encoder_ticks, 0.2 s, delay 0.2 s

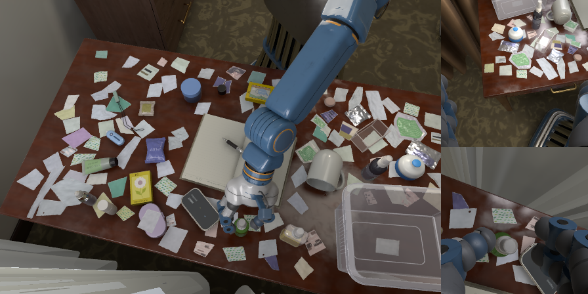R joints 15 69 -72 63 82 30 27, 531 -694 151, 40 -50 -77, -51 -82 27, 34, tips 0 -29 116, 15 27 117, -15 28 117. L joints -22 9 -20 135 79 23 -37, 427 61 319, 47 -61 -64, -80 -61 0, 115, tips 0 72 116, 15 -71 117, -15 -71 117. Torso joints 179. Camera 610 -767 825, -34 17 -92, 53 85 -4
2221,2830,1229,2761,2985,2393,2356,34,0,-29,116,15,27,117,-15,28,117,1803,2152,1819,3588,2945,2314,1628,115,0,72,116,15,-71,117,-15,-71,117,179

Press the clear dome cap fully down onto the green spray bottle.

2258,2777,1278,2782,3037,2432,2406,34,0,-29,116,15,27,118,-15,28,118,1803,2151,1819,3589,2944,2314,1628,115,0,72,116,15,-71,117,-15,-71,117,179
